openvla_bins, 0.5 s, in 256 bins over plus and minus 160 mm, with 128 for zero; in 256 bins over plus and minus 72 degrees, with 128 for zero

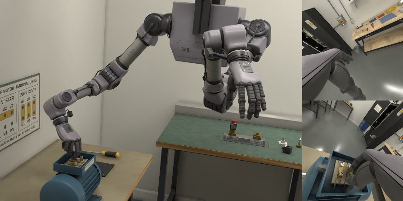R -338 232 1606, -8 96 25, 80 21 -57, 13, tips 15 33 125, 22 61 125, 5 61 126, -11 40 66, -27 37 60. L 249 23 1095, -7 96 25, -24 -26 94, 96, tips 15 12 123, 26 -105 124, 5 -106 125, -16 -106 122, -40 -102 103. Base. Camera 883, 7 -96 -26

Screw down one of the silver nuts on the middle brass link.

127 135 130 129 105 121 17 128 132 128 128 126 129 128 124 128 128 128 128 128 128 128 128 128 128 128 128 128 255 128 128 128 128 128 128 128 128 128 128 128 128 128 128 128 128 128 128
